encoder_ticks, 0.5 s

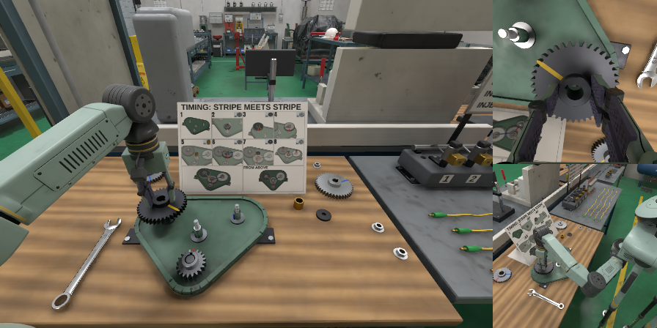R joints -94 104 73 99 73 104 149, 580 326 104, 0 -1 -100, -36 93 -1, 43. Torso joints 586. Base. Camera 243 20 483, 80 18 -57, 22 -98 0
974,3230,2875,3175,2875,3236,3749,43,586,0,0,2048

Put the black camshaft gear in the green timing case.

971,3222,2881,3190,2883,3227,3739,33,587,0,0,2048
